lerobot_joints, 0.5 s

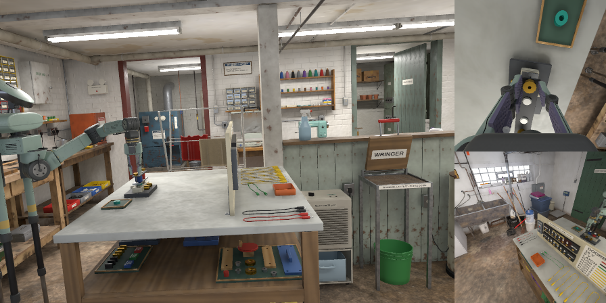R joints -43 115 84 89 65 96 -141, 749 -49 997, 0 0 -100, -100 -5 0, 30. Torso joints 617. Base. Camera 1144 -1888 1316, 5 99 -13, 100 -6 -6
{"j1.pos": -42.9, "j2.pos": 115.0, "j3.pos": 84.1, "j4.pos": 88.5, "j5.pos": 64.9, "j6.pos": 95.9, "j7.pos": -141.3, "grip.pos": 25, "t1.pos": 616.7, "forward.pos": 0.0, "left.pos": 0.0, "turn_left.pos": 0.0}

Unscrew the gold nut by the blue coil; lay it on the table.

{"j1.pos": -41.6, "j2.pos": 108.2, "j3.pos": 77.5, "j4.pos": 88.2, "j5.pos": 71.5, "j6.pos": 102.4, "j7.pos": -76.7, "grip.pos": 25, "t1.pos": 617.2, "forward.pos": 0.1, "left.pos": 0.0, "turn_left.pos": 0.0}
